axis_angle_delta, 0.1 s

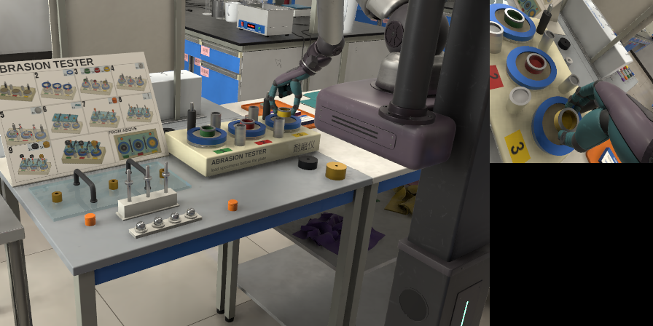R 591 -155 115, -1 0 -100, 81 58 0, 34, tips 15 20 125, 24 70 125, 6 68 126, -10 43 55, -22 42 51. Base. Camera -577 876 584, 73 -56 -39, -59 -81 6

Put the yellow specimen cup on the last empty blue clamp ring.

position: 0.1 -0.1 -1.6; rotation: -0.27 -0.48 -0.84 0.9; gripper: 1.9; thumb: 0.1 1.6 -0.3; index: -0.1 -0.7 -0.1; middle: 0.0 -0.8 -0.2; ring: 0.0 0.0 0.0; little: 0.0 0.0 0.0
base: 0.0 0.0 0.0
